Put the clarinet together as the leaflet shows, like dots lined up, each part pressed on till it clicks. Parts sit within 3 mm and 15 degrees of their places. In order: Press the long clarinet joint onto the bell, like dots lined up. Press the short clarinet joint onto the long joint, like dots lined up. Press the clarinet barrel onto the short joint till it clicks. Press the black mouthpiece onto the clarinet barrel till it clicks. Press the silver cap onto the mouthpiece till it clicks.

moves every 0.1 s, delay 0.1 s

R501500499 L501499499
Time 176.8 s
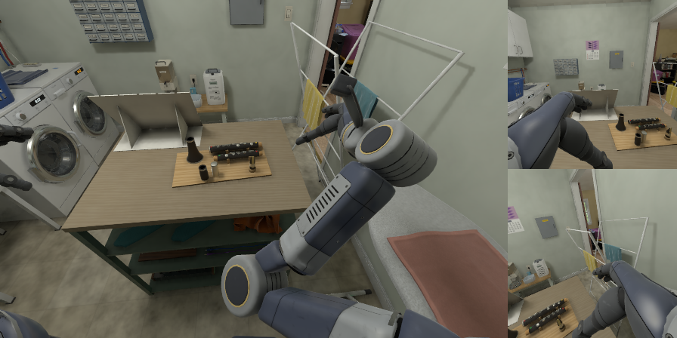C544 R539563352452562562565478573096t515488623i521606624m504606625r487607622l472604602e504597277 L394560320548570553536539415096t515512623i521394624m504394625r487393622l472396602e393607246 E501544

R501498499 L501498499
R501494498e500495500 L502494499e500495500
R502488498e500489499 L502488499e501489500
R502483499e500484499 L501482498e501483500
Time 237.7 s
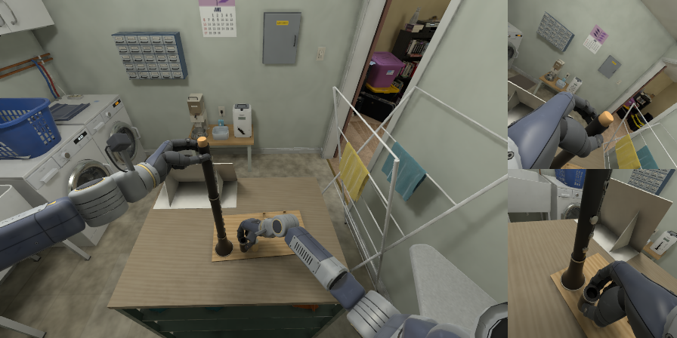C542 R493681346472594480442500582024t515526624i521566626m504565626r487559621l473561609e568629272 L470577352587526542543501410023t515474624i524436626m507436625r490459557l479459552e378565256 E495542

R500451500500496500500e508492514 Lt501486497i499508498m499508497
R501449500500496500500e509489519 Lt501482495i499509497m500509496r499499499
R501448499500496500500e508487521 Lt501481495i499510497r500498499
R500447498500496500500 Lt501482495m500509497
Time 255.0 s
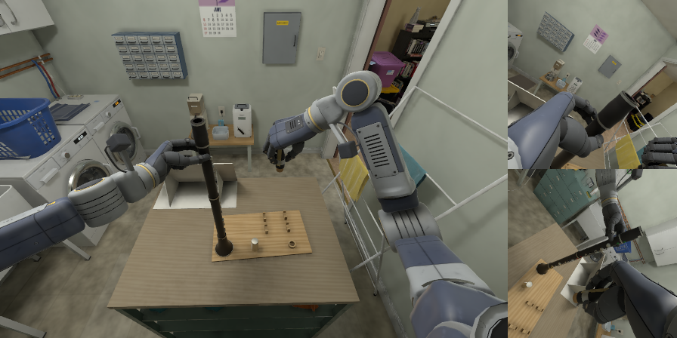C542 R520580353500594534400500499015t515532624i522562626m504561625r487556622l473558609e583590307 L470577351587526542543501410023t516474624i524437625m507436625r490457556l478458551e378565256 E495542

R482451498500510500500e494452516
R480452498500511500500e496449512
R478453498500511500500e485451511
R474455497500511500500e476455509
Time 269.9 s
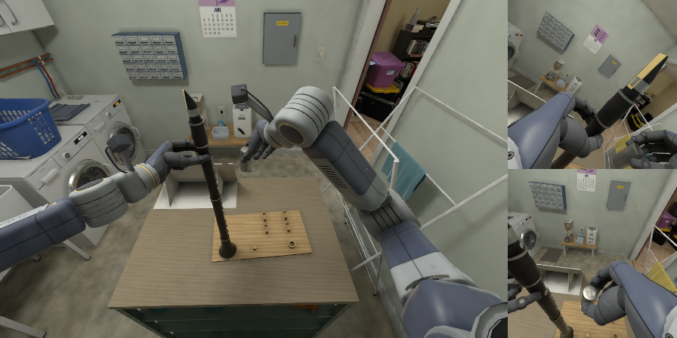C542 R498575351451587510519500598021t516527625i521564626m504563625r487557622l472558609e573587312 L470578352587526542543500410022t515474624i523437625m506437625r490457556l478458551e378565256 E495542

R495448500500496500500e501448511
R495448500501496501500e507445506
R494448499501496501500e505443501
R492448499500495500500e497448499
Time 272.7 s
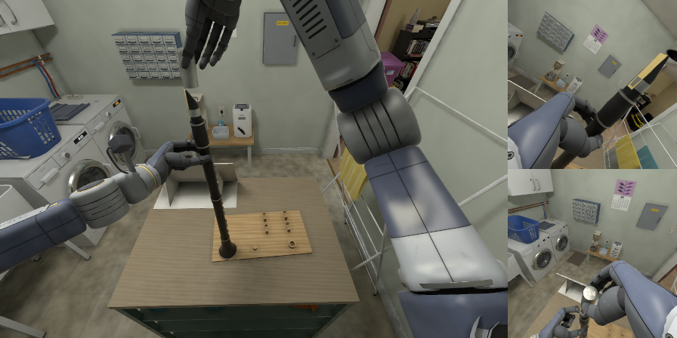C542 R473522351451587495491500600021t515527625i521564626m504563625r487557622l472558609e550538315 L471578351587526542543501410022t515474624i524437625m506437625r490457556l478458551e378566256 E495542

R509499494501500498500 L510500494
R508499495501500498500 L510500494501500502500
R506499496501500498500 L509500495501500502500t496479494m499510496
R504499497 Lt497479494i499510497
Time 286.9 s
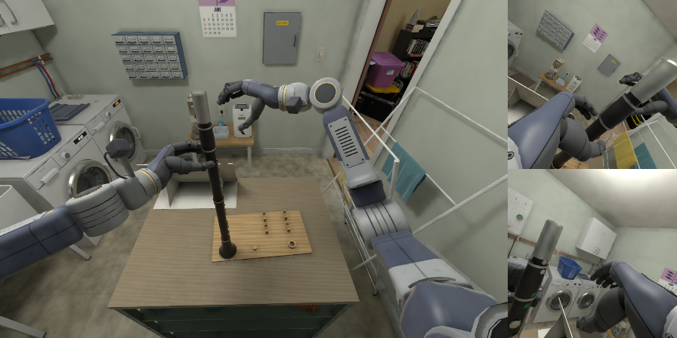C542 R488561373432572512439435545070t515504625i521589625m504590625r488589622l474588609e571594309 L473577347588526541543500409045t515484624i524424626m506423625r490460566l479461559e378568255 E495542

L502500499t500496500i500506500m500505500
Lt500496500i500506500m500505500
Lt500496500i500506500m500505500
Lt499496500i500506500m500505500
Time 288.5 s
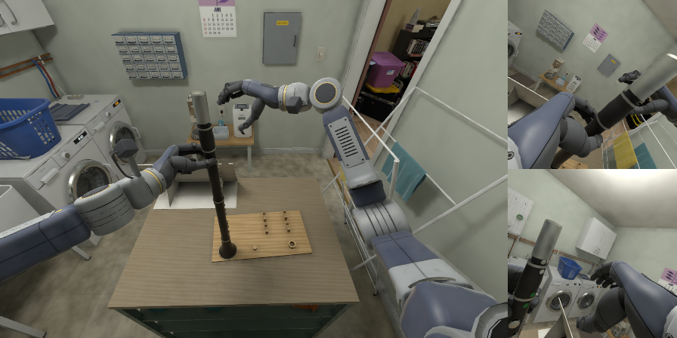C542 R488561373432572512439435545070t515504625i521589625m504590625r488589622l474588609e571594309 L475578348587526541543500410022t515473624i524437626m507435625r490460560l479461554e379570257 E495542

L501500499t502481494i498511496m499509496r500499497l500499498
Ll500499498
Lm499509497
Lt502479493i498512496r500499499l500499499
Lt502476492i498513496m500511496
Lr499499499
Rt500503500i500494501m500496500r500496500l499499500 L501500498r499499499
R501499498500499500500t500511500i500486501m500488500r500488500l499491500 Lt502477493
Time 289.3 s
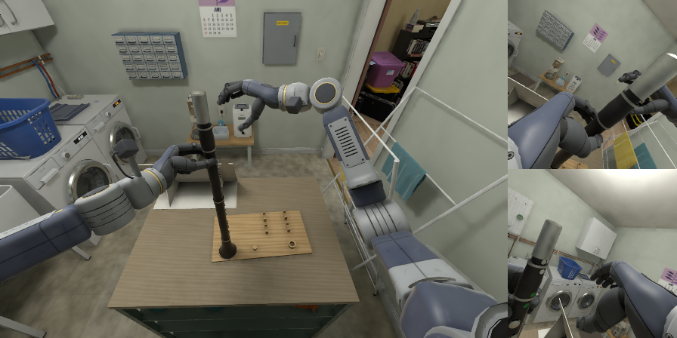C542 R488561373432572512439435545070t515504625i521589625m504590625r488589622l474588609e571594309 L475578348587526541543500410022t515473624i524437625m507436625r490458557l478458551e379570257 E495542

Ri500488500m500488500
R501499499t500510500i500496500m500495500r500495500 Lt501479494i498512496m499510496r500499500
R502498499t500503500i500498500m500496500r500497500 Lt501481494i498511496m499509496
R507493497t500503500 Lt501482495i498510497m499508497
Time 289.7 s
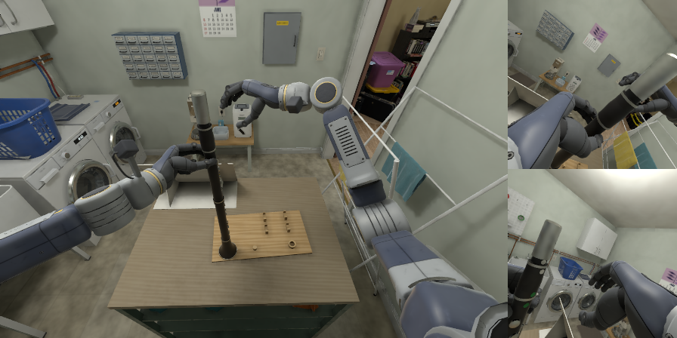C542 R489561373432572511439435545048t515515625i521577625m504578625r488579622l473579610e571593309 L475578348587526541543500410022t515474624i524437625m507436625r490458556l478458551e379570257 E495542

R514485496500501500500t501503500i500496500m500498500
R520474495500502499500t501513498i500492499m500496499 Lt501480494i498511496m499509496
R522465494500504497500t500501500i500501500m500499500l500499500 Lt501479494i498512496
R517456495501507495500t500497500i500503500 Lm499510496
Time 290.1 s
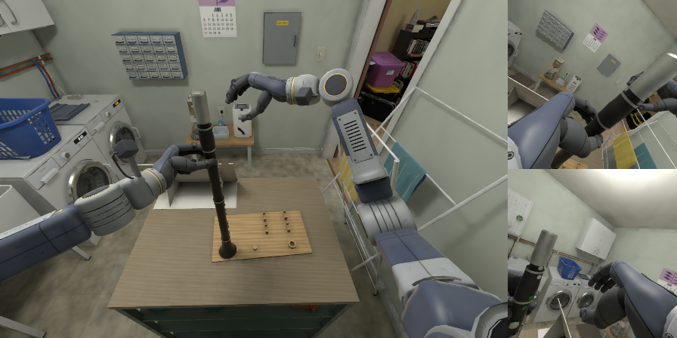C542 R494555372432573512439435545038t515521624i521573625m504576625r488577622l473579609e574590310 L475578348587526541543500410022t515474624i524437625m507436625r490457556l478458551e379570257 E495542

R509451495501510494500 Lt502477493i498513496m499511496
R501450494501512492500t500497500m500501500e506451510 Lt502476492
R494453491502513491500e503447508
R484461483502514490500
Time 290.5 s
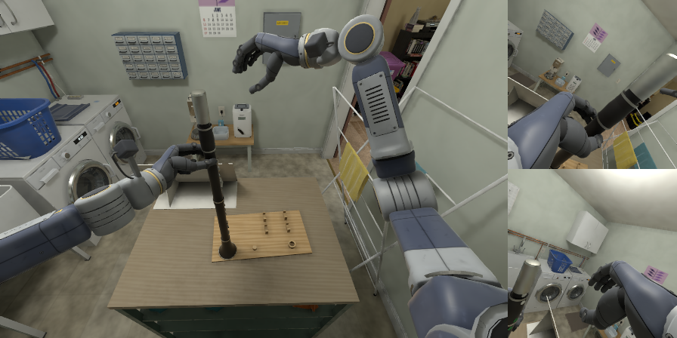C542 R498535371442578522440440553042t515518624i521576625m504575625r488577622l473578609e577573314 L475578348587526541543500410022t515474624i524437625m506436625r490457556l478458551e378570257 E495542

R474471473502513491500 Lt501477493
R468484466502512492500
R465493463501510493500 Lt501479493i498512496m500510496
R466498465501509494500 Lt501480494m500509496
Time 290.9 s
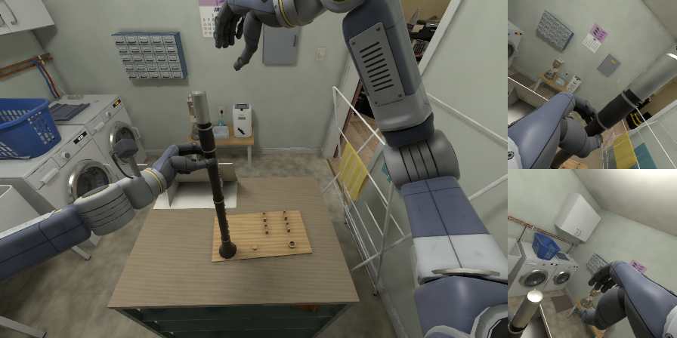C542 R489523361458584534444447563043t515518624i521576625m504576625r488577622l473578609e574553316 L475578348587526541543500410022t515473624i524437625m506436625r490457556l478458551e379570257 E495542

R471499469501508495500 Lt501481495i498511497m500509497
R480503477501505497500
R488506486500503498500e491493500
R496505493e497497500 Lt501482495i499510497m499508497
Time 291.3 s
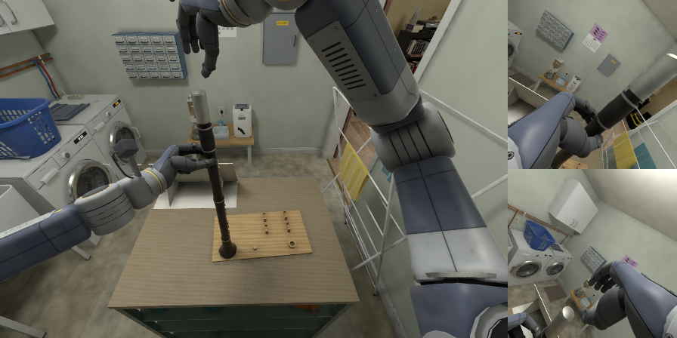C542 R477523349469586540447450569043t515518624i521576625m504576625r488577622l473578609e566544316 L475578348588525541543500410022t515474624i523437626m507435625r490457556l478458551e379570258 E495542

Re500499500 Lt501484496
Lt500485496i499509497m500507497
Lt500486496
Rt500504500i500496500m500496500r500495500l500497500 Li499508498m500506498
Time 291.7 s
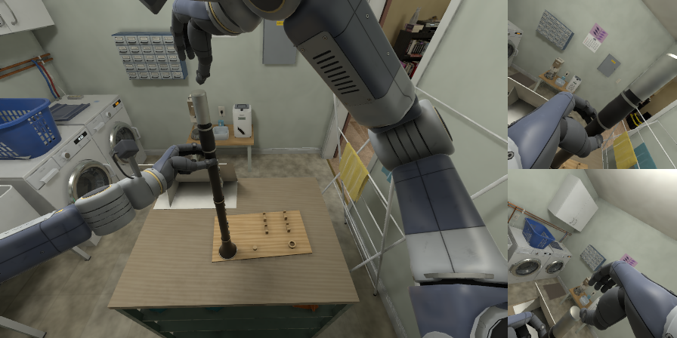C542 R475524348470587540448451570043t515518624i521576625m504576625r488577622l473578609e565543316 L475578348587526541543500410023t515474624i524437626m506436625r490457556l478458551e379570257 E495542

R501500499t500505500i500495500m500495500l500496500 Lt500484496i498509497m499507498
R501502499t500505500i500495500m500495500r500494500l500496500 Lt501480494i498511496m499508497
R501503499t500504500i500495500m500495500r500494500l500496500 Lm499509496
R501504499t500504500i500495500m500495500r500494500l500496500 Lt501479494
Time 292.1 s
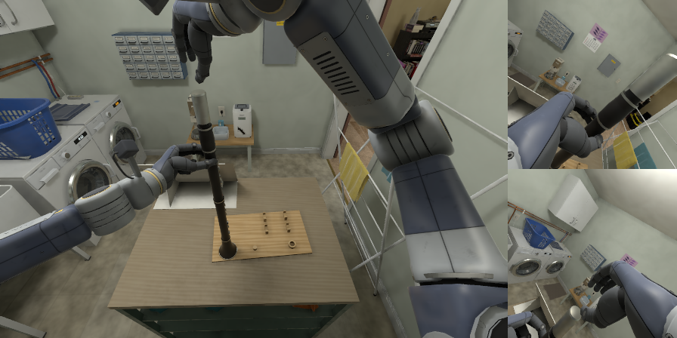C542 R475525348470587540448451570034t515522624i521571625m504571625r488572622l473574609e565543316 L475578348588526541543500410022t515474624i524437625m506436625r490457556l478458551e379570257 E495542

R502504499t500504500i500495500m500495500r500494500l500496500 Lt501478493i498512496m500510496
R502504499t500504500i500495500m500495500r500494500l500495500 Lt501477493
R501504498t500504500i500494500m500495500r500494500l500495500 Li498513496
R501505498t500504500i500494500m500495500r500494500l500495500 Lm499510496
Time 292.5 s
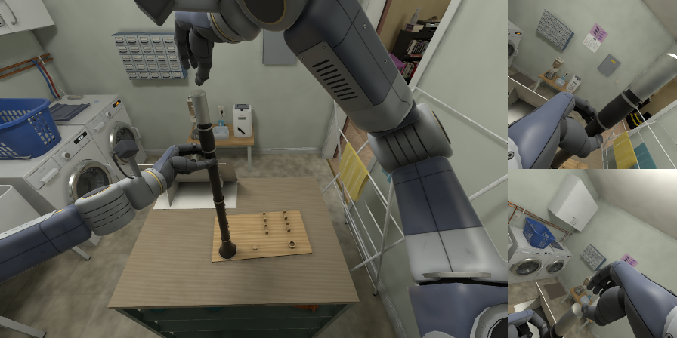C542 R475527348470587540448451570023t515526624i521565626m504565625r488564622l473569609e565545316 L475578348588526541543500410022t515474624i524437625m507436625r490457556l478458551e379570257 E495542

R501504499t500505500i500494500m500495500r500494500l500495500
R502504499t500505500i500494500m500495500r500494500l500494500
R502503498t500505500i500494500m500495500r500494500l500494500 Lt501479494i498511496m499509497
R501502498t499505500i500494500m500495500r500495499l500494500
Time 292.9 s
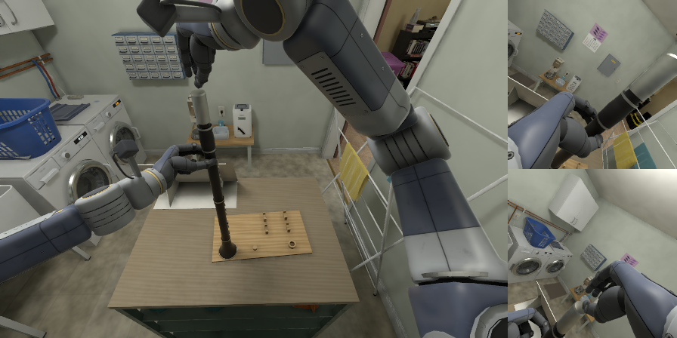C542 R475529348470587540448451569011t516532625i521558626m504559625r488556622l473562610e566546317 L475578348588526541543500410022t515474624i524438625m506436625r490457556l478458551e379570257 E495542

R501502499t499505500i500494500m500495500l500494500
R501502499t500505500m500495500r500498500l500494500 Lt501481495
Rt500505500 Lm500509497
Rt500505500
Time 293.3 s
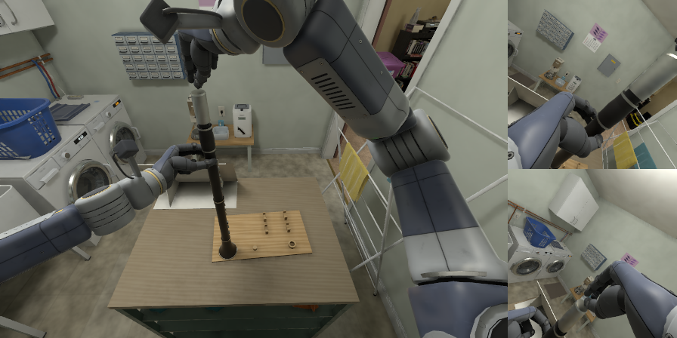C542 R475530348470587540448451569000t515538625i521551626m504552625r488551621l473555610e566547317 L475578348587526541543500410022t515474624i524437625m506436625r490457556l478458551e379570257 E495542

Rt501511497i499494498m500497499 Lm500508497
Rt502520491i499489495m501495497
Rt502517493i499490496m501496498
Rt502511496i499493497m500497499 Lt500482495i499510497
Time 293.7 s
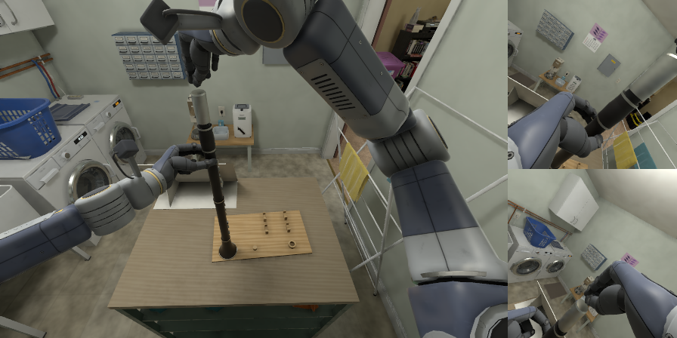C542 R475530348470587540448451569000t514543624i521551626m504550625r488551622l473553610e566547317 L475578348588526541543500410022t515474624i524437625m507436625r490457556l478458551e379570257 E495542

Rt501506498i499494498m500498500
R501500498501499501500t501501499i499498499m500499500
R501502497t500500499i500498499m500500499
R502504497t500501499m500500499 L501500499t500483495
R501504497t500503499 Lm499507497
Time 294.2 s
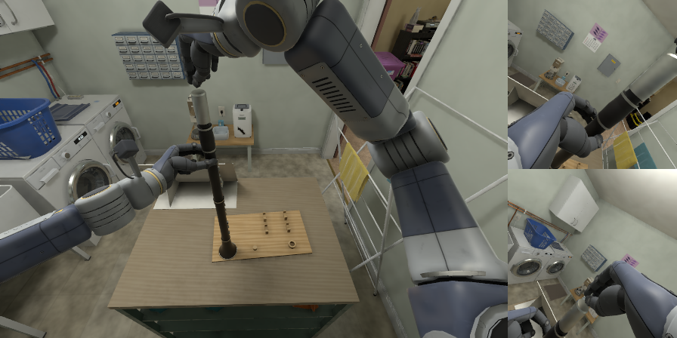C542 R475531348469586540447450569000t515542624i521551626m504549625r488551622l473553610e567548317 L475578348588526541543500410022t515474624i525437625m507436625r490457556l478458551e379570257 E495542

R501504497 Li498509497
R501504497 Lt501482495i498510497m499508497
R501505499t501507497i499495498m500498499 Lt501480494i498511496
R501506500t503521490i498486494m500494497 Lt501479494m500509496
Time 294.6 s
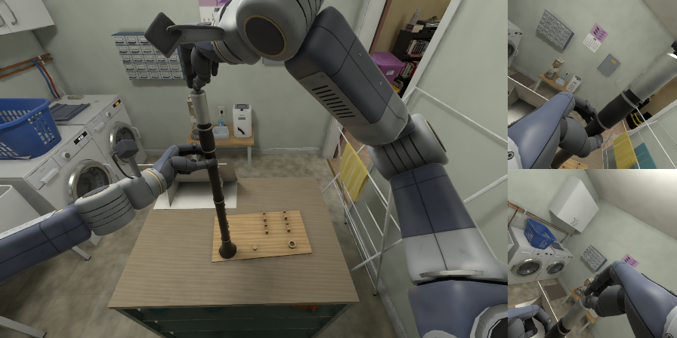C542 R475532347469586540448449568000t514543623i522552626m504550625r488551622l473553610e567549317 L475578348587526541543500410022t515474624i524437625m506435625r490457556l478458551e379570257 E495542

R501508501t505532481i497479490m501490495 Li498512496m500510496
R502508502t505532480i497478489m501489495
R502509503t505527484i496478489r500496500l500496500
R501511503t504522488i497480491m501491497
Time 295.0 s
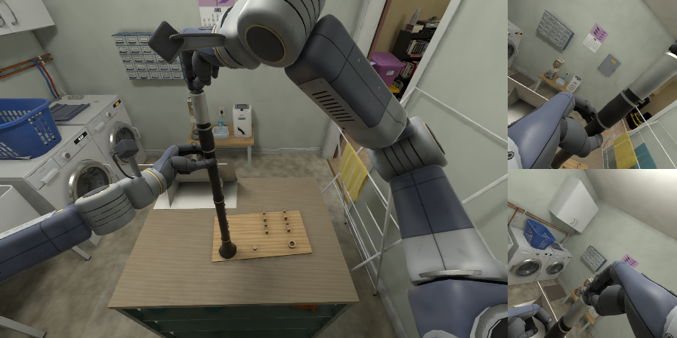C542 R475533347469586541448449568000t514549621i522551626m504550624r488551622l473553610e567551317 L474578348587526541543500410022t515473624i524437625m507435625r490457556l478458551e379570258 E495542

R501513504t505516492i498483493m502493498
R501515504t504512495i498486494m502495498
R500500500500500500500t503507497i498488495m501496499 L500500500
R500500499498500499500t502502500i497492497m501497500
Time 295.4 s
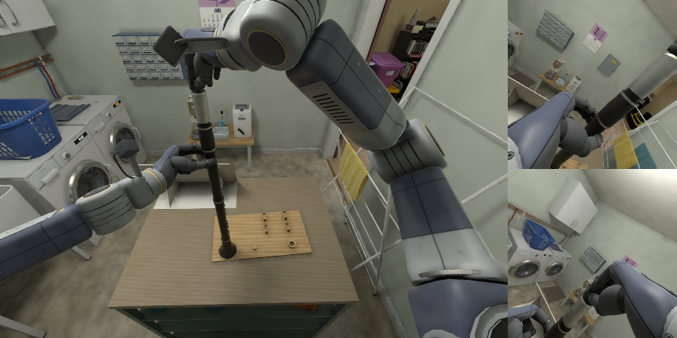C542 R475534349468585542448447567000t514549621i523550626m503550624r488547622l473549610e568552318 L474578349587526541543500410022t515473624i524436626m507435625r490457556l478458551e379570258 E495542

Rt501500501i496496499m500499500r500502500l500501500
Ri498494498m500498500r500500499
R501501498500500500500i499492497
R501501498r500499500l500499500
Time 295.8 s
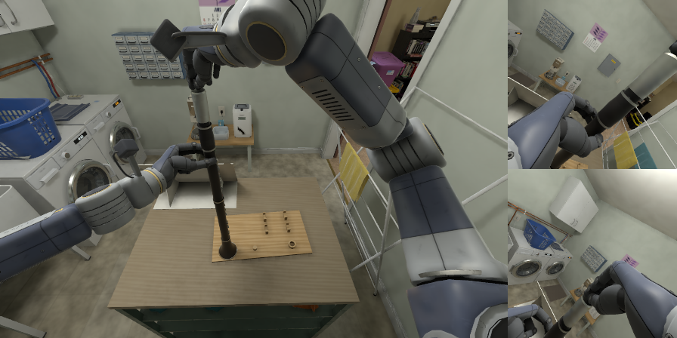C542 R475533348469586541448449568000t513548622i522551626m503550625r488548622l473549610e567551317 L474578348588526541543500410022t516473624i524437626m507435625r490457556l478458551e379570257 E495542

Rm501498499 Lt500481494m499510496
R500496499499500499500 L501500499
R500489499
R501485498t502499500i499497499m500499499r500504500l500504500
